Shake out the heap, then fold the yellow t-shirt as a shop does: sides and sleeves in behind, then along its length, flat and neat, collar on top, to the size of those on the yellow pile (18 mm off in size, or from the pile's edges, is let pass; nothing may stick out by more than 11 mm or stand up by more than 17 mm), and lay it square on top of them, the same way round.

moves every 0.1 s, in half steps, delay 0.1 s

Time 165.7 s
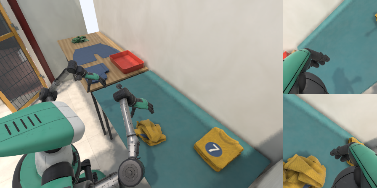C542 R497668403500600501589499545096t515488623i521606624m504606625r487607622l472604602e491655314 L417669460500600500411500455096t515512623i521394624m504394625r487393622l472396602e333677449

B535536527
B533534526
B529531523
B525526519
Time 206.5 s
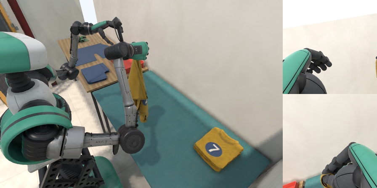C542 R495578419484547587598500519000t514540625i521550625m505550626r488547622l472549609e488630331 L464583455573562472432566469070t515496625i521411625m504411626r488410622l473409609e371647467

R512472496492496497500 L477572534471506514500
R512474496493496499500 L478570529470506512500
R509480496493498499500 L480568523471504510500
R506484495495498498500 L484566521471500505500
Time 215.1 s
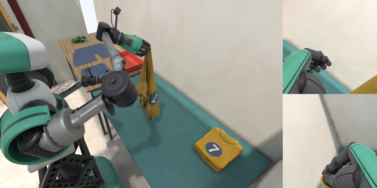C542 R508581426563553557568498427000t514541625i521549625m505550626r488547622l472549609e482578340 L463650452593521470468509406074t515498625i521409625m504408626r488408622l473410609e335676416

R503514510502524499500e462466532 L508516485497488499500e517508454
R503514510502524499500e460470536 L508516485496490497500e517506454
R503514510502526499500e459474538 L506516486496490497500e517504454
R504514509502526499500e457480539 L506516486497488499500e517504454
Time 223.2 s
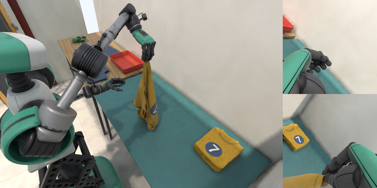C542 R507591416501599488577491437000t514542624i521549625m505551626r488547622l472549609e457566360 L467657446598518489488505401074t515498625i521409625m504408626r488408622l473410609e338677406

L501502497498502501500e484480589
Le487476591
Le493470593
Le497464593
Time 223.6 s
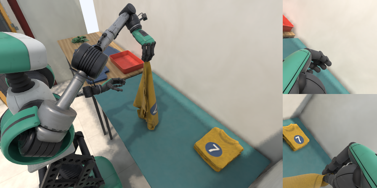C542 R507592416501599488577491437000t514542624i521549625m505551626r488547622l472549609e457565360 L467657445598518488487505401074t515498625i521409625m504408626r488408622l473410609e335673425

Le503458590
Le507454586
Le512450581
Le516448577
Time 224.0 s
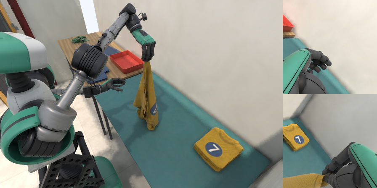C542 R507591416501599488577491437000t514542624i521549625m505551626r488547622l472549609e457566360 L467657445598518488487505401074t515498625i521409625m504408626r488408622l473410609e336662448

Le520446571
Le521448561
L501500502t500499500i500502500m500502500r500501500l499498500e522448554
R499502498502502499500 L500500500503500501500t500496500i500504500m500501499r500502500e518462536
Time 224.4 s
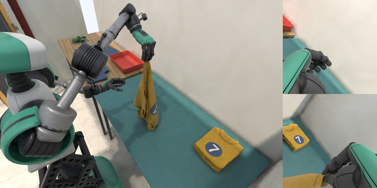C542 R507591416501599488577491437000t514542624i521549625m505551626r488547622l472549609e457566360 L467657445598518488487505401074t515498625i521409625m504408626r488408622l473410609e339654458

R500502500504502498500 L497500499508500503500t500499500i500502500m500501500r500501500e510478520
R499500503504504496500 L494500496515500504500t500495500i500503500m500502500r500501500
R497500504505508493500 L492500493521498505500t499500500i500499500m500501500r500501500
R496500506509510491500 L492498493529498508500
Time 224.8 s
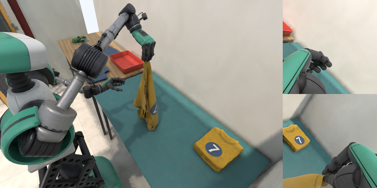C542 R507591417504599490575491435000t514542624i521549625m505551626r488547622l472549609e457565360 L466657445597520491488513402068t515494625i521412625m504410625r488409622l472408608e341649464

R497500508511510490500 L493498490532498511500t500502500
R497500508512512487500e503500496 L493496490534498510500
R497500508512512487500 L494496487536498509500e508498503
R499500507513512489500 L494498487536496509500
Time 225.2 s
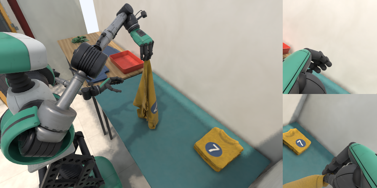C542 R507591419511599498569491428000t514542624i521549625m505551626r488547622l472549609e457565360 L464656444596529499488535407070t515496625i521411625m504410625r488410622l472408608e342649463

R497498508513512489500e502500499 L496498488534496510500
R496500509510512488500 L498498487534498510500
R497502508510512488500 L497498486534498510500
R497500508512512487500e502502499 L497498486534498510500
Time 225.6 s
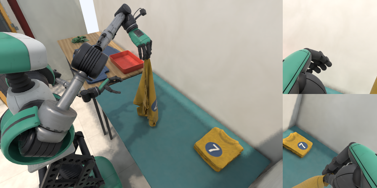C542 R507591421520598505561491421000t514542624i521549625m505551626r488547622l472549609e458565360 L463655441593535509487557419070t515496625i521411625m504410625r488410622l472408608e344650463

R497500508512512487500 L497500486536498509500
R497500508513512489500 L500500487536498509500
R497500508513512489500 L502500486534498510500
R497500508512512487500e502504504 L503500483534498510500
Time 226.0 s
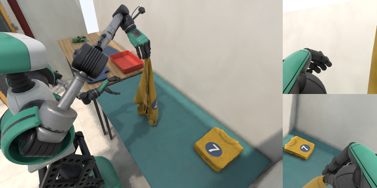C542 R507590423529595511553494415000t514542624i521549625m505550626r488547622l472549609e458565360 L463655439590537521483576437070t515496625i521411625m504410625r488410622l472408608e345652463

R496500511512512487500 L503500483534498510500
R498502510512512487500 L504502485534498510500e514500502
R497502508512512487500 L504502485536498509500
R497502508511510490500 L504502485536498509500
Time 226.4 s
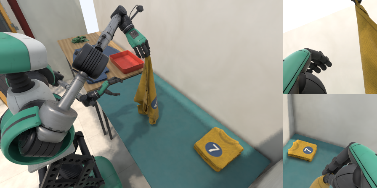C542 R507590426539591516544497410000t514542624i521549625m505550626r488547622l472549609e457566361 L463654436587537532478588458070t515496625i521411625m504410625r488410622l472408608e347653462

R496500506509508491500 L504504482534498510500
R498500505506506495500e500508504 L506502481531496513500
R499502503504504496500 L509500482528496520500
L510500479525498523500
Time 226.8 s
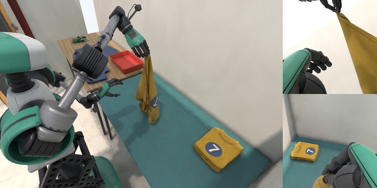C542 R507590427545587519539500408000t514542624i521549625m505550626r488547622l472549609e457567362 L464654433583535544471594480070t515496625i521411625m504410625r488410622l472408608e350654461

R500500500502502499500 L513500476526498525500
L515502472524496526500
L516502470524496526500e538512492
L519500466524496526500
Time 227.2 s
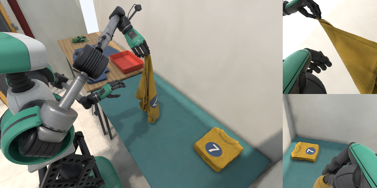C542 R507590428546587519538500408000t514542624i521549625m505550626r488547622l472549609e457567362 L467654427573542554451587498070t515496625i521411625m504410625r488410622l472408608e357657460

L521500465525496528500
L522502464525496528500
L523502462524496526500
L525502461524496526500
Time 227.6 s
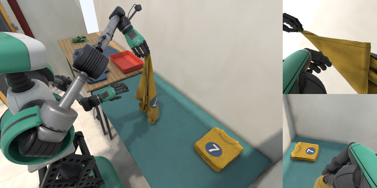C542 R507590428546587519538500408000t514542624i521549625m505550626r488547622l472549609e457567362 L471654420563544564436577510070t515496625i521411625m504410625r488410622l472408608e365661456

L527502460524496526500
L527502460524496526500e564510468
L527504460524496526500e566506467
L527504460525496528500
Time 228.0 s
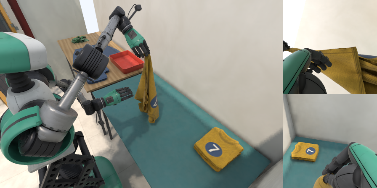C542 R507590428546587519538500408000t514542624i521549625m505550626r488547622l472549609e457567362 L476654412552543574423560521070t515496625i521411625m504410625r488410622l472408608e378664449

L529504459525496528500
L532502457522494527500
L535504454521492528500
L540504451518490527500
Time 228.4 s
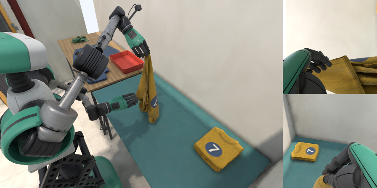C542 R507590428546587519538500408000t514542624i521549625m505550626r488547622l472549609e457567362 L483654403541538583411538526070t515496625i521411625m504410625r488410622l472408608e392665439

L546508448518488527500e573482428
L549508451519488529500e578464437
L550508457517488530500e579446447
L547506474515488526500e568442457
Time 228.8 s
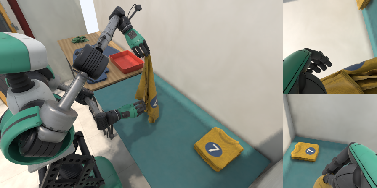C542 R507589427546587519538500408000t514542624i521549625m505550626r488547622l472549609e457567362 L492655392525532592403515521070t515496625i521411625m504410625r488410622l472408608e408661424

L545506491513484522500e555446462
L541506506507480514500e546452466
L538504513503478505500e536456469
L529504514500482500500e526464476
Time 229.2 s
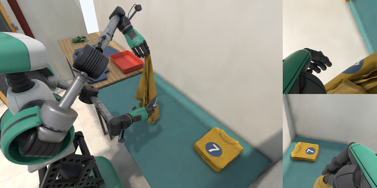C542 R507590428546587519538500408000t514542624i521549625m505550626r488547622l472549609e457567362 L501656392505526597400499505070t515496625i521411625m504410625r488410622l472408608e422647413

L523502511497488499500e518472482
R499502498 L512502505497492499500
L504502503
hold
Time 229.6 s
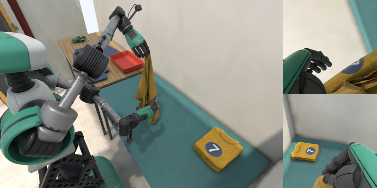C542 R507590427546587519538500408000t514542624i521549625m505550626r488547622l472549609e457567362 L504655393498527596400500498070t515496625i521411625m504410625r488410622l472408608e425644410

hold
hold
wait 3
L500502504t500498500i500504500m500503500r500502500l500506501
L501504511t500496500i500506500m500505500r500505500l500507501e504492513
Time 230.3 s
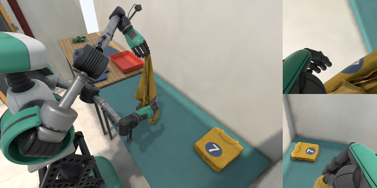C542 R507590427546587519538500408000t514542624i521549625m505550626r488547622l472549609e457567362 L504656393499527596400500499070t515496625i521411625m504410625r488410622l472409608e424644410

L502506517t500496500i500506500m500505500e504488522
L501508524t500496500i500504500m500505500r500505500l500502500e502492526
L502508530t500496500e497498526
L500510536t500494500i500504500m500505500r500505500l500503500e495502530
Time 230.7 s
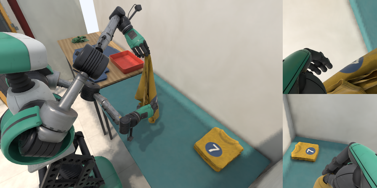C542 R507590427546587519538500408000t514542624i521549625m505550626r488547622l472549609e457567362 L505656397499527596400500499060t515492625i521417625m504416625r488415622l472415609e425642413

L499512538t500496500i500505500m500505500r500505500l500505500
L499512538t500496500i500505500m500505500r500505500l500505500
L498510532t500496500i500504500m500504500r500504500l500504500
L497508526t500496500r500503500
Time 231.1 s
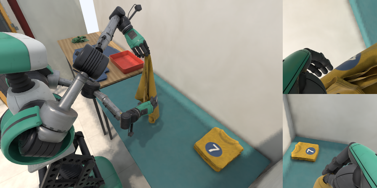C542 R507590427546587519538500408000t514542624i521549625m505550626r488547622l472549609e457567362 L505659406499527596400500499048t515486625i521423625m504423625r488422622l472421609e423644421

L498506519m500501500
L498504514t501487498i500507499m500504499
L499504507t500497499i500501500m500501500
Lt500501500i500499500
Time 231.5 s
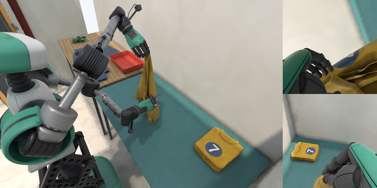C542 R507590427546587519538500408000t514542624i521549625m505550626r488547622l472549609e457567362 L505659409499527596400500499040t515480624i521426625m504425625r488424622l472422609e422644424

Lm500498501
Lt500499500i500502500m500502500r500503500l500503500
Lt500496500i500504500m500505500r500505500l500505500
Lr500505500l500505500
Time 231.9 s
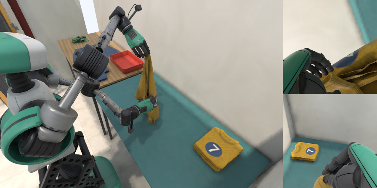C542 R507590427546587519538500408000t514542624i521549625m505550626r488547622l472549609e457567362 L505660410499527596400500499039t515480624i521426625m504425625r488425622l472423609e422644424

Lt500497500i500504500m500505500r500505500l500505500
Lt500497500i500504500m500505500r500505500l500505500
Lm500505500r500505500l500505500
Lt499497500i500504500m500505500r500505500l500505500
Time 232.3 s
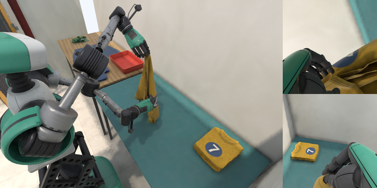C542 R507590427546587519538500408000t514542624i521549625m505550626r488547622l472549609e457567362 L505660410499527596400500499029t516476624i521431625m504432625r488431622l472430609e422644424

Lt499497500i500504500m500505500r500505500l500505500
Lt500497500m500505500r500505500l501506500
Lt500496500i500504500m500505500r500505500l501506500
Lt500496500i500504500m500505500r500506500l500505500
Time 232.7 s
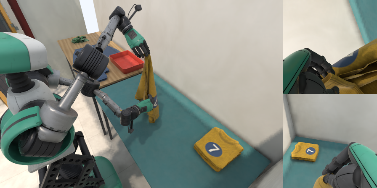C542 R507590427546587519538500408000t514542624i521549625m505550626r488547622l472549609e457567362 L505660410499527596400500499020t515472624i521436625m504439625r488438622l472436609e422644424

Lt500496500i500504500m500505500r500506500l500505500
Lt500496500i500504500m500505500r500506500l500505500
Lt500496500i500504500m500505500r500506500l500505500
Lt500496500i500504500m500505500r500506500l500506500
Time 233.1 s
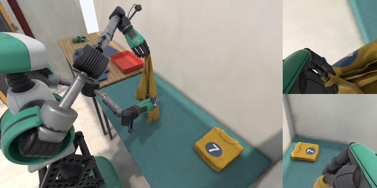C542 R507590427546587519538500408000t514542624i521549625m505550626r488547622l472549609e457567362 L505660410499527596400500499010t515468624i521441625m504445625r488445622l472443609e422644424

Lt500496500i500504500m500505500r500506500l500506500
Lt500496500i500504500m500505500
Lt500496500i500505500m500504500
Lt500495500i500505500
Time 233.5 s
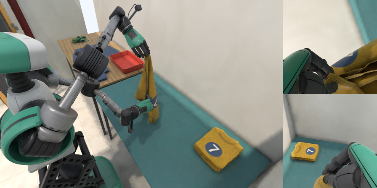C542 R507590427546587519538500408000t514542624i521549625m505550626r488547622l472549609e457567362 L505660410499527596400500499000t515463624i521445625m504451626r488452622l472450610e422644424

Lt500494500i500505500
Lt500493500i500506499
Li500503499
Lt501481493i499510496m500506496
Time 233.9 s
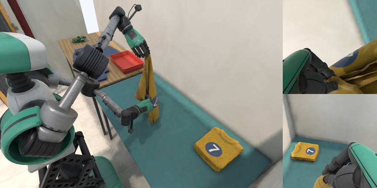C542 R507590427546587519538500408000t514542624i521549625m505550626r488547622l472549609e457567362 L505660410499527596400500499000t515463626i521449626m504451627r488453622l472451609e422644424

Lt503468485i498518492m501510494
Lt505460478i497523489m501513493
hold
Lt505462479
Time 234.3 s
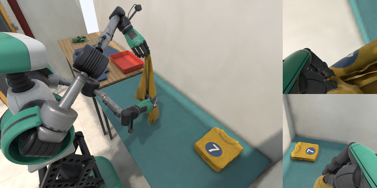C542 R507590427546587519538500408000t514542624i521549625m505550626r488547622l472549609e457567362 L505660410499527596400500499000t515460625i521449626m505451626r488453622l472451609e422644424

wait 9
R500502500500496500500 L496500496500502500500
R503502501498492501500 L493496490497504499500
R506500499497486499500e520500486 L490492485495506498500
R506500499497480499500 L486490480492506497500
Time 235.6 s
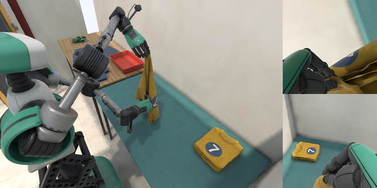C542 R507590428545587520541500409000t514542624i521549625m505551626r488547622l472549609e458567361 L504659409500527596400500500000t516460625i522449626m506451626r488453622l472451609e422644424

R511502499496476502500e531500473 L483488475490508498500e501490515
R513500498495472503500e533502472 L481484471489510496500e504480521
R514500497495472503500 L479480472489510496500e503484519
R515500499496470502500 L479480475487510497500e500486518
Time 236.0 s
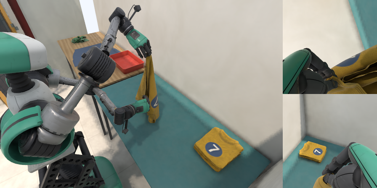C542 R509589428540588525556497417000t514542624i521549625m505551626r488547622l472549609e464567355 L501656404507534594400502507000t516460625i522449626m506451626r488453622l472451609e422643427

R515502499496470502500 L477480476487510497500e503482519
R514500497496470502500e526500467 L478478478487510497500e501482520
R514502497495470503500 L477480480488510499500e500486518
R516500496495470503500 L479476484489510496500e498488519
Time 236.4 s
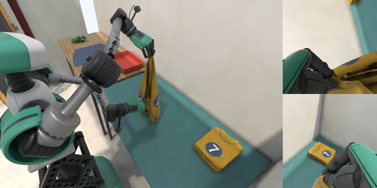C542 R512589428533590530573496432000t514542624i521549625m505551626r488547622l472549609e470566348 L496652398515542589401505514000t516460625i522449626m506451627r488453622l472451609e422640431

R517502498496470500500 L479478488489510496500
R517502498496470500500 L477478489487510497500
R516500496497470499500 L476476492486512498500e492490524
R518502496496470497500 L474474493486514498500e489488528
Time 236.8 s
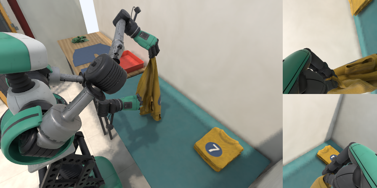C542 R516589427525591533587494450000t513542624i521549625m505551626r488547622l472549609e474566341 L492647395523549584403509522000t516460625i522449626m506451627r488453622l472451609e420639436

R520504495497472495500 L473472495486514498500
R520504495497472495500 L471472496486512498500
R520504495496470497500 L471474496486512498500
R521504494496470497500 L472472498486514498500
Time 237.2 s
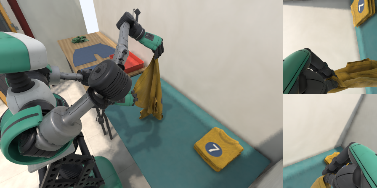C542 R520590426521591535595490470000t513542624i521549625m505551626r488547622l472549609e478567333 L486641394532558575406513530000t516460625i522449626m506451627r488453622l472451609e417638442

R521504494497470495500 L473470500484514499500
R521504494497470495500 L473468500484512499500
R521504492497470495500 L474468502486512498500
R522504491498470496500 L476468505486514498500
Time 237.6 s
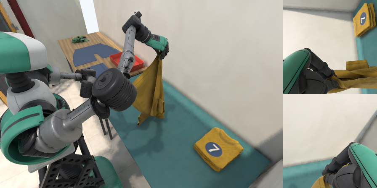C542 R524590425515592537599486493000t513542624i521549625m505551626r488547622l472549609e482570326 L480635393540566564409518538000t516460625i522449626m506451627r488453622l472451609e413639446

R521506492496470497500 L480468505486514498500
R521506492496470496500 L483466506486514498500
R520504495499472494500 L487466509487514500500
R517504494500472496500 L490466512485516501500
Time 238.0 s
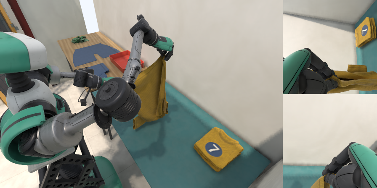C542 R529591424510592537597483516000t513542624i521548625m505551626r488547622l472549609e485573320 L476628394547571552414523546000t516460625i522449626m506451627r488453622l472451609e409640450

R517506494502470495500 L493464513483518502500
R519506493503470492500 L494462514486520503500
R516506492504472491500 L494460514486520503500
R516504492505472493500 L494460514484520504500
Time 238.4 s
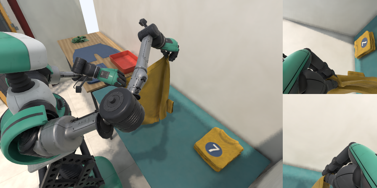C542 R533592422506592539590478539000t513542624i521548625m505551626r488547622l472549609e488579313 L475619396552578535421528555000t516460625i522449626m506451627r488453622l472451609e405641455

R517506494505472493500 L493460517484522504500
R517506494504470491500 L493458517484522504500
R515506495504470491500 L494456519486520503500
R514506493505472493500 L494454519486520503500
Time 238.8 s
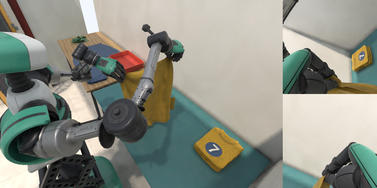C542 R536592421503590543579472554000t513542624i521548625m505552626r488547622l472549609e490583310 L473611398554582519429532563000t515460625i522449626m506451627r488453622l472451609e403640456

R514506493505472493500 L495454521484522504500
R514506493503472492500 L494456519484522504500
R513506496503474492500 L494460519486518503500
R510504497504478494500 L495466516489514501500
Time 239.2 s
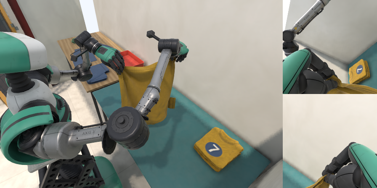C542 R539593420499589546565466568000t513542624i521548625m505552627r488547622l472549609e491588308 L472600402553585500439538569000t515460625i522449626m506451627r488453622l472451609e404638457

R505504497503484496500 L496476511492512502500
R503504496501490497500 L496484506494508501500
R501502497501494497500 L497492504
hold
